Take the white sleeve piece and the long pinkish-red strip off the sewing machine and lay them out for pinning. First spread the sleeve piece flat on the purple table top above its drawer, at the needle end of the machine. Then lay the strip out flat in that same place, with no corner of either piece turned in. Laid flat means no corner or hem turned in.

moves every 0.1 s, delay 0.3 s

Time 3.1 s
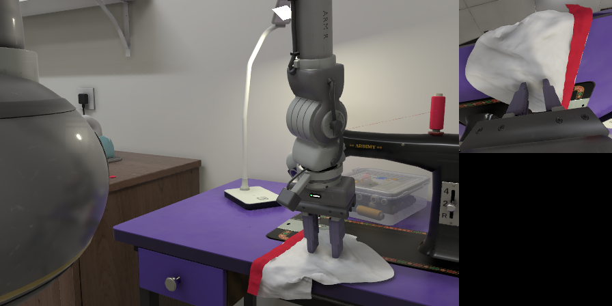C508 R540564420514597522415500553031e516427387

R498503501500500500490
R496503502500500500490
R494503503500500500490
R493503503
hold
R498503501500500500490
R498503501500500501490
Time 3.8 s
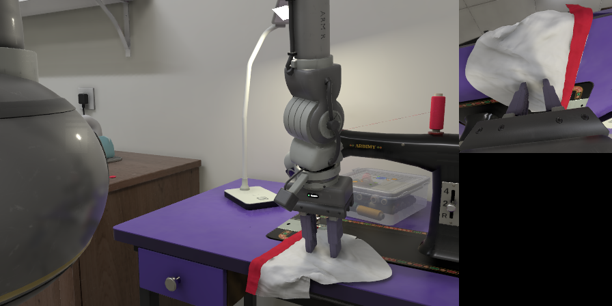C508 R538564421514596522415500553021e515427388

R499503500500500501494
R499502499500500500494
R500500496
R500498493
R500496489
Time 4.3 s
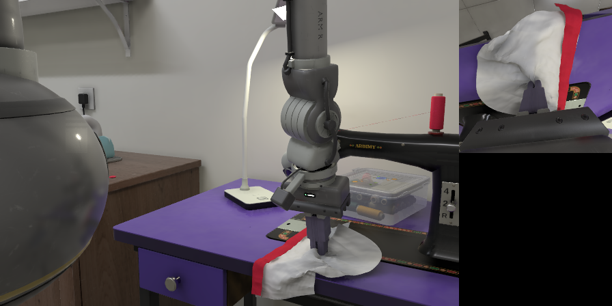C508 R538564421514597522415500553002e515427388

R500496487
R501496486
R502498485
R502498484
R502497483499500500500
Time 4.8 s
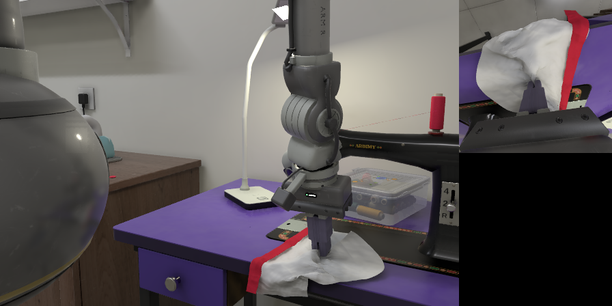C508 R538563417514596522415500553002e516425384

R502493485499500499500
R502486488497500497500
R501477490496500494500
R501467493494500491500
R499462496493500489500
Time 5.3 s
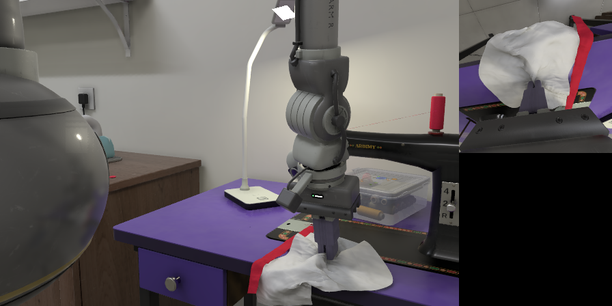C508 R539561410515597521415502553002e517422380

R497459499491500487500
R495458500490500485500
R492458502490500484500
R492459504490500484500
R493467504491501487500
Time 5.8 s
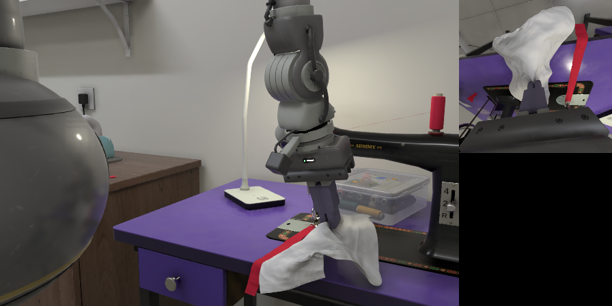C508 R539545408532594511417522551002e502407397

R495477503493501491500
R497488501496501495500
R499495500
hold
hold
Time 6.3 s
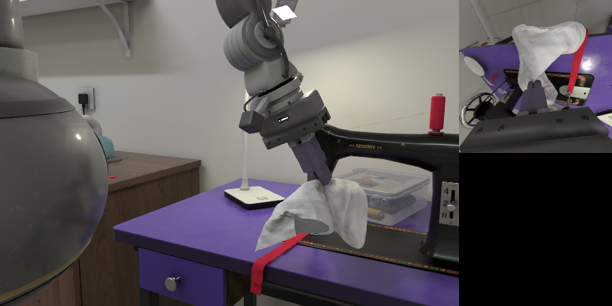C508 R536531410548588501423541548002e481400414

hold
hold
hold
hold
hold
